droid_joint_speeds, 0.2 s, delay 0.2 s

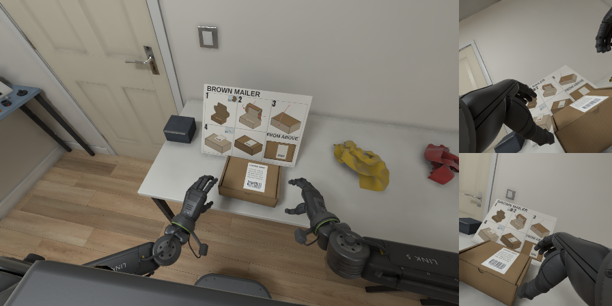R joints 43 66 -97 140 -32 -61 123, 385 -134 171, 40 43 -81, 91 -13 39, 71, tips 12 -3 104, 18 80 105, 4 81 105, -11 81 102, -23 81 89. L joints -11 46 -51 123 -84 -43 114, 381 101 142, 73 -32 -60, -61 7 -79, 70, tips 13 2 104, 17 -81 106, 3 -81 106, -10 -81 102, -23 -80 90. Torso joints 820. Base. Head 8 52. Camera 126 10 683, 61 9 -79, 14 -99 0

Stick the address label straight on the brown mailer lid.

[-0.33, 0.29, -0.14, -0.10, -1.21, -0.30, 0.35, 0.13, 0.000, 0.000, 0.000, 0.000, 0.000, 0.000, 0.000, 0.000, 0.000, 0.000, 0.000, 0.000, 0.000, 0.000, 0.000, -0.13, 0.79, 0.29, 0.19, -0.06, 0.04, 0.83, 0.13, 0.000, 0.000, 0.000, 0.000, 0.000, 0.000, 0.000, 0.000, 0.000, 0.000, 0.000, 0.000, 0.000, 0.000, 0.000, 0.000, 0.000, 0.000, 0.00, 0.00, 0.00]
